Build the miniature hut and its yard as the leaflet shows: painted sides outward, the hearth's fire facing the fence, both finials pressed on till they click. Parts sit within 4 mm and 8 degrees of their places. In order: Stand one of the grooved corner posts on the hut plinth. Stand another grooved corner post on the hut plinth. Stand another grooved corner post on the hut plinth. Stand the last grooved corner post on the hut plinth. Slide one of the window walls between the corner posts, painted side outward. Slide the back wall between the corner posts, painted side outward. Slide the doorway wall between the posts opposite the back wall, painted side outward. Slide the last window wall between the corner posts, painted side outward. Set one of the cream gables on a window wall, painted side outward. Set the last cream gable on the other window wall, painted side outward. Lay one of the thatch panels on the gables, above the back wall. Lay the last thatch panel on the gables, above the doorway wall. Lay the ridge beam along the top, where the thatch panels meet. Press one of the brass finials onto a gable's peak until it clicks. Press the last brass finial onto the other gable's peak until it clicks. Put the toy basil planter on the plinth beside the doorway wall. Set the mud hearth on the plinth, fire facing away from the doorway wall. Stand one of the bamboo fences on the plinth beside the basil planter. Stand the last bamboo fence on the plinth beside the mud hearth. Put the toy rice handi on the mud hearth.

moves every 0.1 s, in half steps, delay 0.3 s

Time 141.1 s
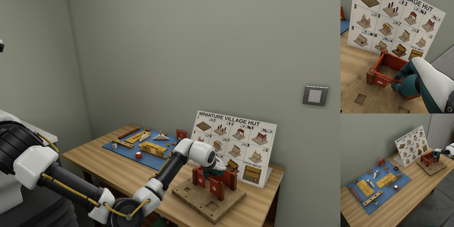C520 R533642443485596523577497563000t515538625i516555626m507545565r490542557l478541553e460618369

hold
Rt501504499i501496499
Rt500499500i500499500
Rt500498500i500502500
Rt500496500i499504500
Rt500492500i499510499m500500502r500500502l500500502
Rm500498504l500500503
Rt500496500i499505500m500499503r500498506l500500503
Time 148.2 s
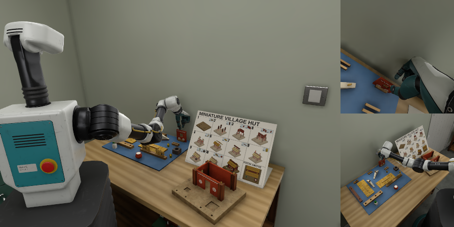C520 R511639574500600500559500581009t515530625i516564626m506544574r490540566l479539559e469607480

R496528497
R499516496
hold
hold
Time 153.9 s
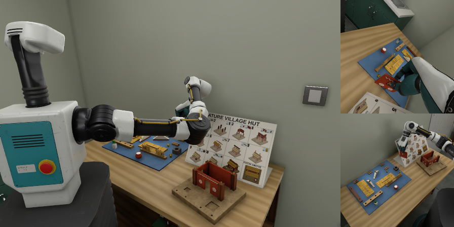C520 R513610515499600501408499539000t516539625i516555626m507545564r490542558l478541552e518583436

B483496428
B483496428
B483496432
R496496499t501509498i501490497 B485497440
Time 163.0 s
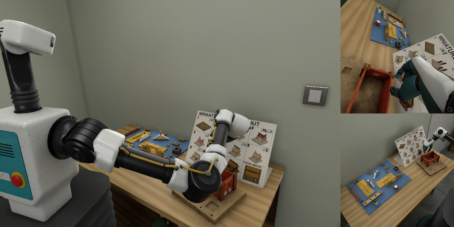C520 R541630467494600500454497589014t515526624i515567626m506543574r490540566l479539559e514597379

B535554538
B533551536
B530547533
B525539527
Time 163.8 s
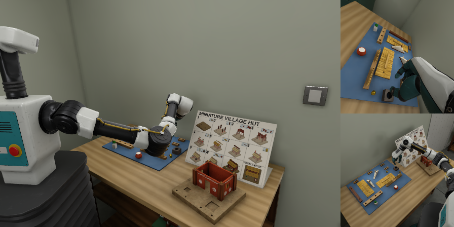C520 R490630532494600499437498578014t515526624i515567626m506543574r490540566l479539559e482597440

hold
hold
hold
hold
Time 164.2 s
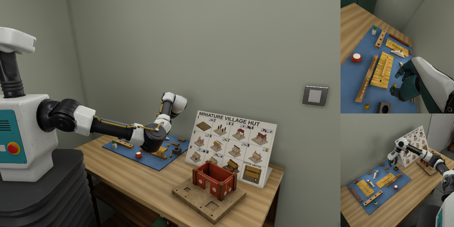C520 R485631537494600499436497576014t515526624i515567626m506543574r490540566l479539559e476597449

hold
hold
hold
R496496513500508502500
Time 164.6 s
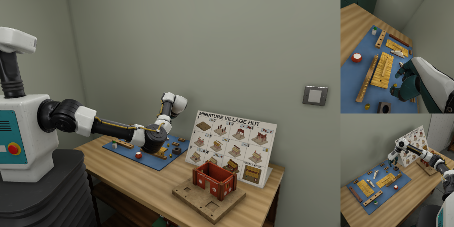C520 R485631538494600499436497576014t515526624i515567626m506543574r490540566l479539559e476597449

R490496535497520504500
R483502564497534508500
R479506586494546511500
R476510603494554513500
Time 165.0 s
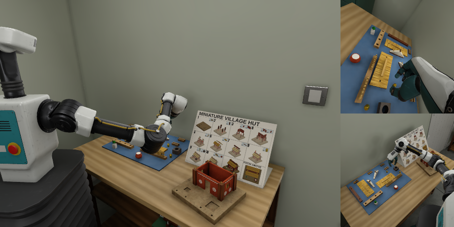C520 R485631539493600499438497579014t515526624i515567626m506543574r490540566l479539559e476598450

R475512611494558513500
R477516610494558513500
R479518600494556511500
R481520584496548510500
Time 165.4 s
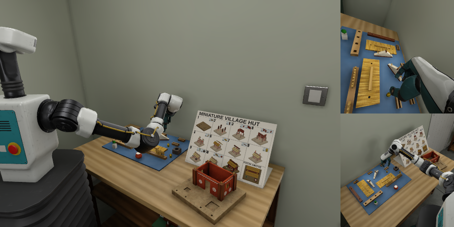C520 R481632557484599498466497594014t515526624i515567626m506543574r490540566l479539559e466607465

R485520564497536506500
R489520539499524504500
R493520519
R497512506500506498500
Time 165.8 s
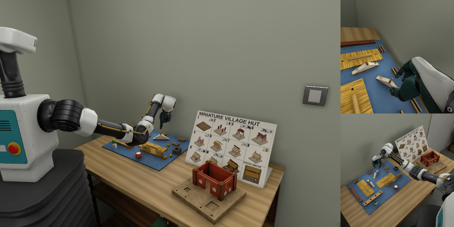C520 R477637576475597501501500600014t515526624i515567626m506543574r490540566l479539559e452610483

R498504500500502498500
hold
hold
hold
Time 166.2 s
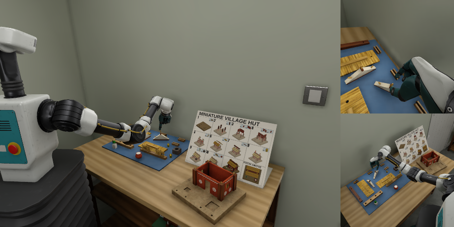C520 R476641580474597502509500600014t515526624i515567626m506543574r490540566l479539559e448610487

hold
hold
R498494498
hold
R498494498
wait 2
R498514498
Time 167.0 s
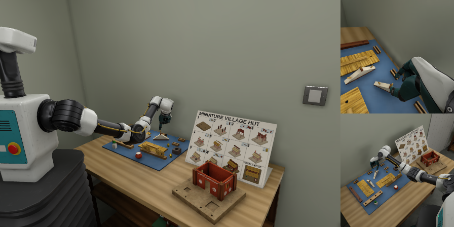C520 R476640580475597502509500600014t515526624i515567626m506543574r490540566l479539559e447610487

R498534498
R496554497
R496556499
R496550499
R496536497500500500500
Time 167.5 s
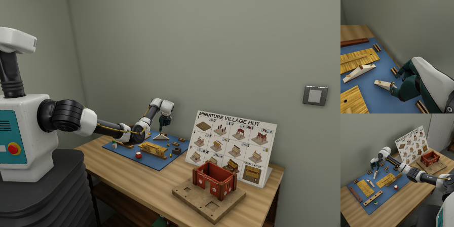C520 R476645580474597502509500600014t515526624i515567626m506543574r490540566l479539559e447610487

R496518497
hold
R498496498
hold
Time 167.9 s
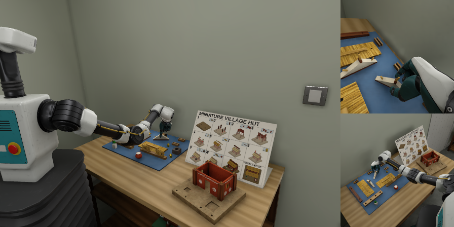C520 R476655580474597502509500600014t515526624i515567626m506543574r490540566l479539559e445612487

hold
Rt500506500i500494500
hold
Rt500506500i500494500
Rt500505500i501494500
Rt500504500i501494500
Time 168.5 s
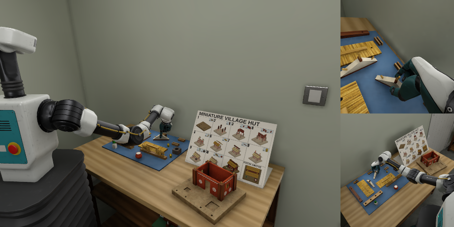C520 R476655580474597502509500600010t515529624i515565626m506543574r490540566l479539559e445612487

Rt500504500
Rt500503499i500495498
Rt500507497i501492497m500500497r500500497l500500498
Rl501500497
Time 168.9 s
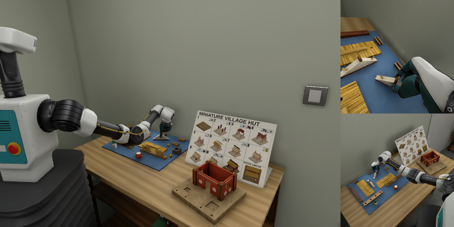C520 R476655580474597502509500600003t515533625i516560626m506543574r490540566l479539559e445612487

Rt501510498i502492498m500500497
Ri501492498m500500497r500500497l501501498
Rt501509498m500500497l500500498
hold
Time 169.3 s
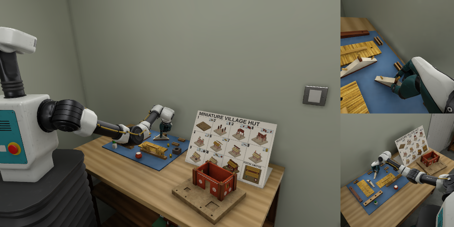C520 R476655580474597502509500600003t515533624i516558626m506544572r490540563l479539557e445612487

R498494498i501491497m500500497r500500497l500500498
R499478496
R503460492
R515438482m500500497r499501499l500501498
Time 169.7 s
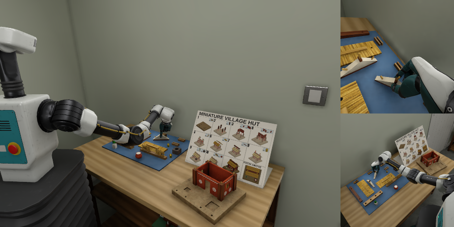C520 R476655580474597502509500600002t515534625i516559626m506544569r490540561l479540555e445612487

R525430474
R525440472
R518458479m500501499r500501499
R508478487
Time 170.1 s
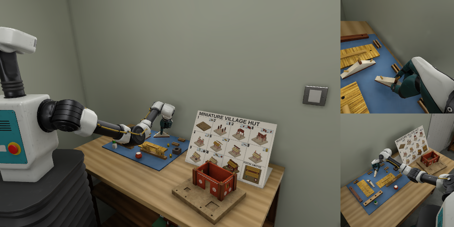C520 R478647579474597502509500600002t515534625i516558626m507544566r490541558l479540553e447612486

hold
hold
hold
hold
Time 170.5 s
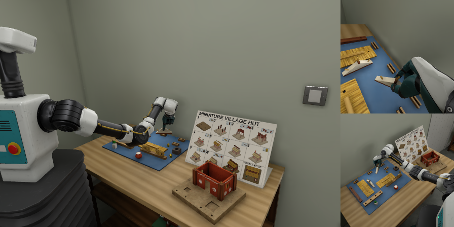C520 R482641575474597502509500600003t515534625i516558626m507545564r490542558l478541552e452610483

B500501499
B499507490
B497519474
R494492497 B496532456
B496541445
B496544440
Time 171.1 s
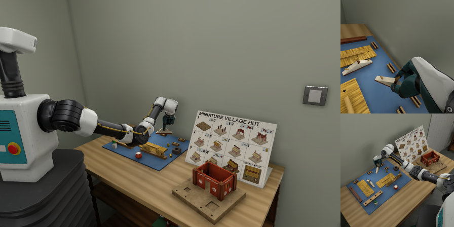C520 R483641574474597502510500599003t515534625i516558626m507545564r490542557l478541552e451610482

B496542442
B496535452
R506502499 B497523467
B499510485
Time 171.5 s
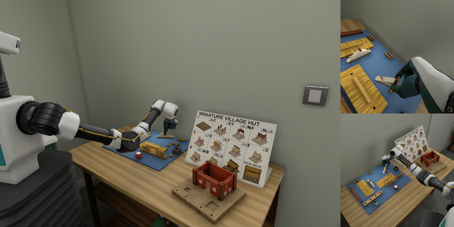C520 R485640553475597506525500597003t515534625i516558626m507545564r490542557l478541552e441610467

hold
hold
hold
hold
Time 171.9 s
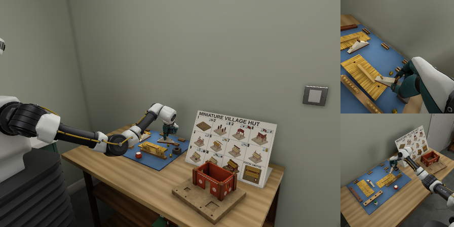C520 R486640539476597509535500594003t515534625i516558626m507545564r490542557l478541552e434609458

hold
hold
hold
hold
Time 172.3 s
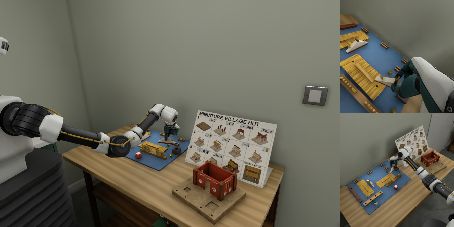C520 R487641539476597509535500594003t515534625i516558626m507545564r490542557l478541552e434610458

hold
Rt502509498
R497496495500502500500
R505496485498510502500
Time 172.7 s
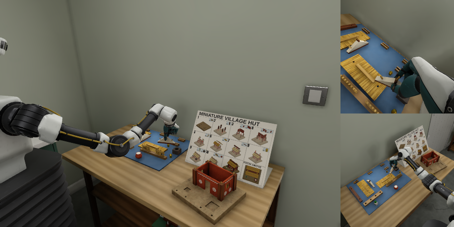C520 R487641539476597509535500594003t515534625i516558626m507545564r490542557l478541552e434610458

R516496468493520505500
R528496442488538508500
R540496420484554511500
R549496403482568511500
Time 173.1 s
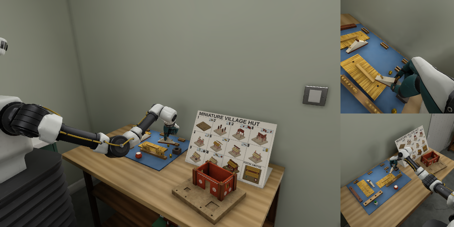C520 R487641539475597509537501593003t516534625i516558626m507545564r490542557l478541552e434610457

R552492397482574509500
R552488397483576507500
R552484397485578505500
R552482399487578502500
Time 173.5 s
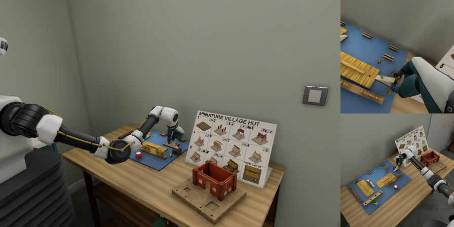C520 R495641524472596509565513575003t516534625i516558626m507545564r490542557l478541552e437612447

R552478399488580498500
R550474401491580494500
R550470401492580490500
R550466401494578487500
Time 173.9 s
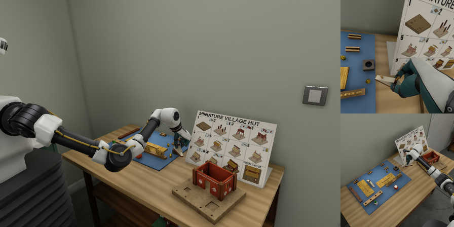C520 R506639504474596514593521529003t516534625i516558626m507545564r490542557l478541552e441610433

R547462405497578483500
R542462408497574481500
R539462415499570480500
R533466429499558480500
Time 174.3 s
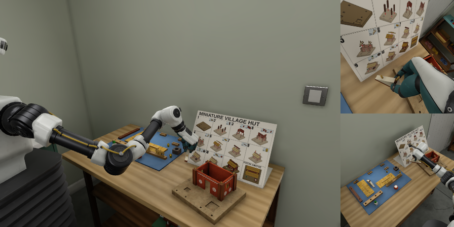C520 R517634485489597519596516475003t516534625i516558626m507545564r490542557l478541552e444606425

R524472443501546482500
R515486462500532488500
R506498479499518492500
R499504492
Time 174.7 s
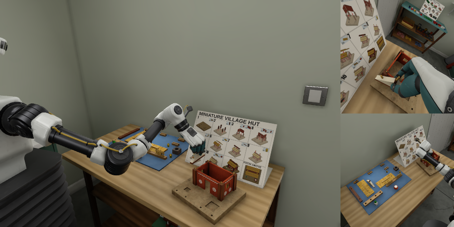C520 R527627468511598519575504434003t516534625i516558626m507545564r490542557l478541552e446602420

hold
hold
hold
R498496498
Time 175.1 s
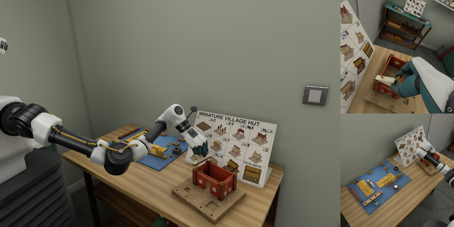C520 R529626463520597517564500423003t516534625i516558626m507545564r490542557l478541552e446602420

hold
R496500497502498500500
R496506497502494500500
R496510497502494500500
R496508497502496500500
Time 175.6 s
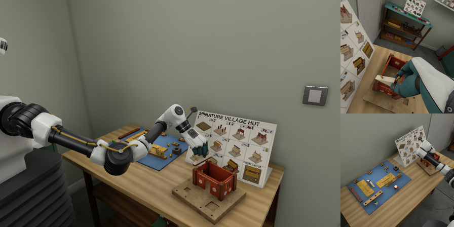C520 R530627463520597517564500423003t516534625i516558626m507545564r490542557l478541552e446602420

hold
R496498499500498500500
hold
hold
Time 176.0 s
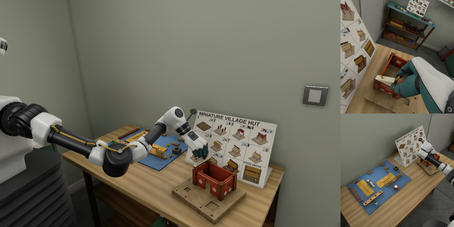C520 R529629463519596519567501426003t516534625i516558626m507545564r490542557l478541552e446601416

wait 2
R498498500
R498500500
R496506499
R496508499
R496508499
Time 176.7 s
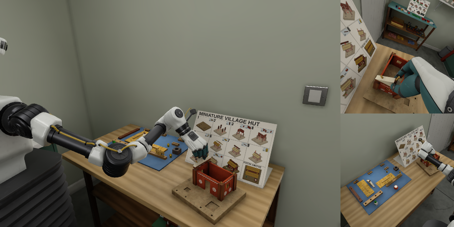C520 R529629463519596519567501426003t516534625i516558626m507545564r490542557l478541552e446601416

R496504499
R496500499t500509497
hold
hold
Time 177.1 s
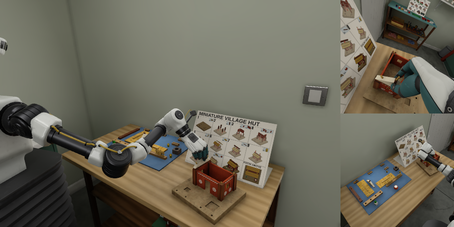C520 R529631463519596519567501426003t516534625i516558626m507545564r490542557l478541552e446602416

R498498500t500504499i501496499
Rt500500501i500499500
Rt500498500i500502500
Rt500496500i499504500
Rt500491499i499510499m500500502r500500502l500500502
Rt500493499m500498504r500498503
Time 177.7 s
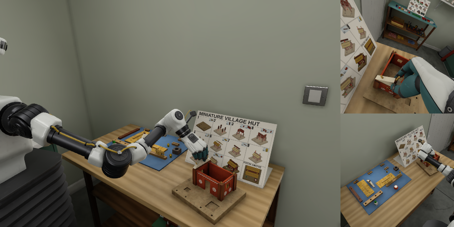C520 R529632463519596519567501426004t515533625i516559626m507545564r490542557l478541552e446602416

Rt500496500i500505500m500499503r500499506l500498505
Rm500498505l500499503
Rt500501500i500499500m500498504r500500504l500500503
Rl501500502
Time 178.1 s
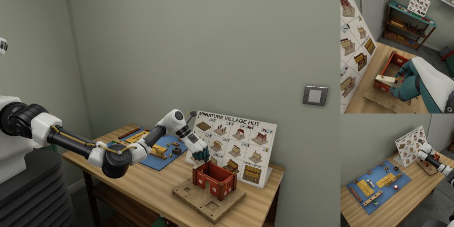C520 R529632463519596519567501426016t515525624i515568625m507544567r490541560l478541554e445602416

Rm500500502r500500502
Rm500501502
Rr500500501l500500501
R496494499l500500501
R496478499m499501502
R498458498
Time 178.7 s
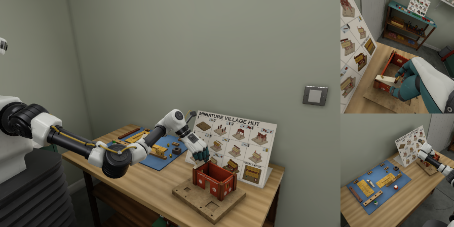C520 R529632463519596519567501426014t515526624i515568625m507542572r490541565l479539558e445602416

R498434500l500500501
R494424501500498500500
R485424514497490495500
R474436532492478490500
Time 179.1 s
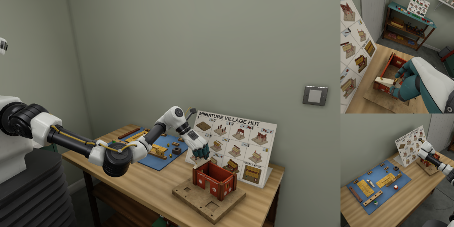C520 R529627463519596519567501426014t515526624i515568625m506543574r490540566l479539559e446600416

R456452557485460483500
R442464579480446476500
R431476594477438472500
R428486601475432471500
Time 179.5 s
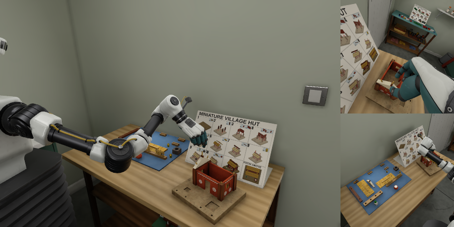C520 R526614467521596517574495433014t515526624i515568625m506543574r490540566l478539560e448596416

R426494601475430469500
R426498601475430469500
R426502601475432469500
R428504601475432469500
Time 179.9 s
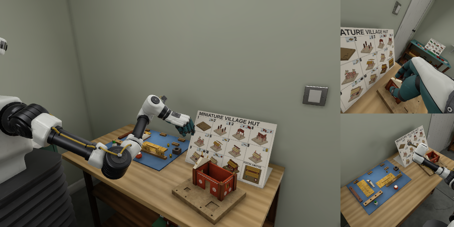C520 R514609485533593513592471473014t515526624i515568625m506543574r490540566l478539560e444605419

R428508601475430469500
R428510599475430469500
R428514597475430469500
R429516595475430469500
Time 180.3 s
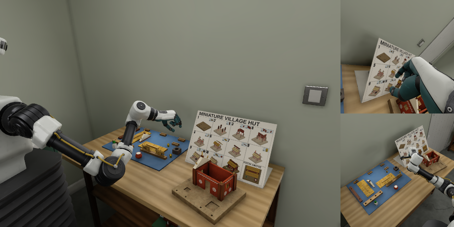C520 R500610505546588515584452523014t515526624i515568625m506543574r490540566l478539560e434620426

R429516593477432472500
R431516592477434472500
R436518590479436472500
R438522589478436474500
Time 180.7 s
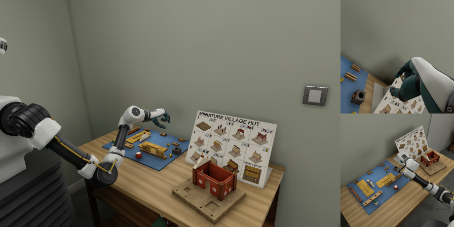C520 R487613525555580524551445566014t515526624i515568625m506543574r490540566l478539560e423629434

R439522585478438476500
R439522583478438476500
R439526585478438474500
R439530585478438474500
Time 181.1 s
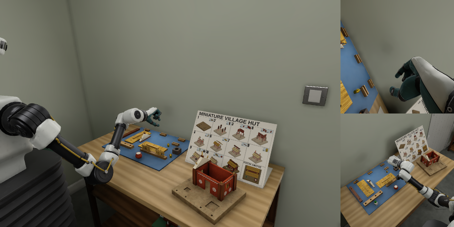C520 R474617544557574536507452588014t515526624i515568625m506543574r490540566l478539560e416633444

R438534587476436474500
R436538588474436473500
R438542589476436475500
R441546581478440476500
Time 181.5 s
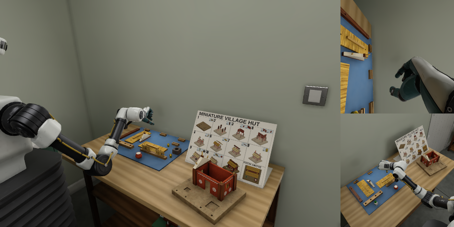C520 R462622561553570547463469588014t515526624i515568625m506543574r490540566l478539560e411631456

R450550566481448480500
R459552550485460483500
R475544528492476490500
R488534512
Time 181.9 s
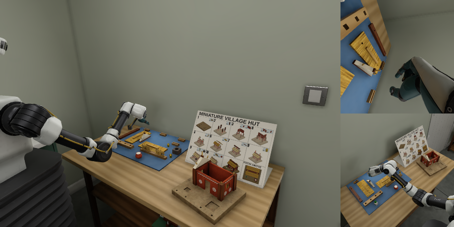C520 R451631579544570556426492567014t515526624i515568625m506543574r490540566l478539560e408623472

R496520501
R496508499500500500500
hold
hold
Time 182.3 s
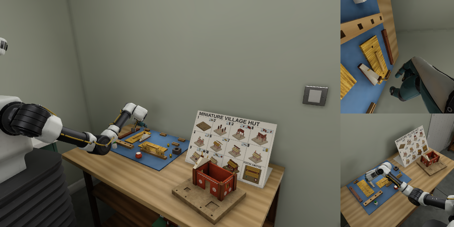C520 R446640585540571559417500556014t515526624i515568625m506543574r490540566l478539560e406618480

hold
R498514498
R500532498
R501552496
R498554498
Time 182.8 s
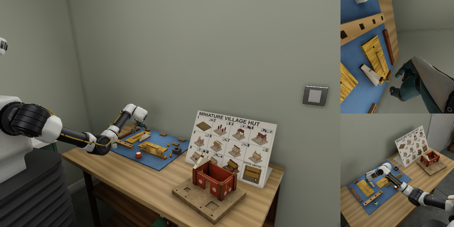C520 R446641585540571559417500556014t515526624i515568625m506543574r490540566l478539560e406618480

R496548497
R496534499
R498518498
hold
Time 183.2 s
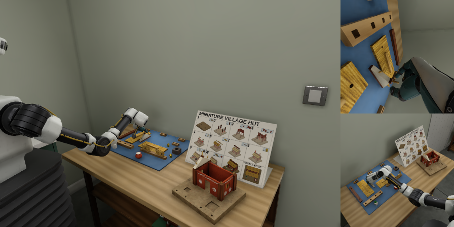C520 R447650585540571559417500556014t515526624i515568625m506543574r490540566l478539560e405619479

hold
hold
Rt499505500i500495500
hold
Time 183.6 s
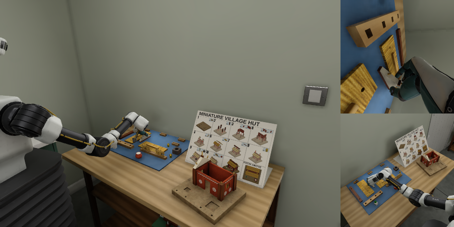C520 R447656584540571559417500556014t515526624i515568625m506543574r490540566l478539560e405620478

Rt500505500i500495500
Rt500504500i500494500
Rt500504500i500494500
Rt500504500i501494500
R496496499t500501500i500498500
